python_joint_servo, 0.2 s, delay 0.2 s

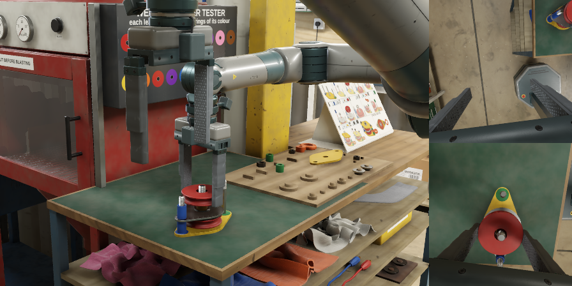R joints 88 2 -92 82 -93 88 0, 594 102 73, 0 0 -100, -99 17 0, 89. L joints -10 116 23 126 118 -85 42, 409 418 282, 0 0 -100, 0 -100 0, 128. Torso joints 732. Base. Camera -68 985 474, 56 -79 -25, -81 -58 2
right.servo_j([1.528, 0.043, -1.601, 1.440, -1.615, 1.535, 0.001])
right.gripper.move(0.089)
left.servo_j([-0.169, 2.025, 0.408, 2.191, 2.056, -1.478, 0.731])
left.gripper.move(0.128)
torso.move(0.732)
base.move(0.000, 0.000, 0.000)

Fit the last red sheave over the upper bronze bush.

right.servo_j([1.528, 0.043, -1.602, 1.447, -1.617, 1.535, 0.009])
right.gripper.move(0.080)
left.servo_j([-0.168, 2.024, 0.408, 2.192, 2.055, -1.479, 0.731])
